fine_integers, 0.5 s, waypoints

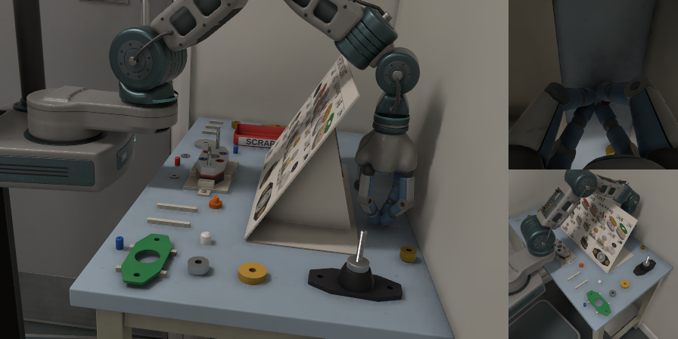R 663 -151 24, 5 -1 -100, 61 -79 3, 6, tips 0 -9 157, 19 0 157, 0 16 157, -10 0 157. Base. Camera 378 -987 430, 6 93 -37, 100 -3 7
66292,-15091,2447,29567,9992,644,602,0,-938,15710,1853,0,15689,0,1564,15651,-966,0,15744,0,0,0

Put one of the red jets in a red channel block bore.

65526,-14991,2520,29766,10048,-11,959,0,-1738,15710,1853,0,15589,0,1864,15652,-1566,0,15644,9,0,-2
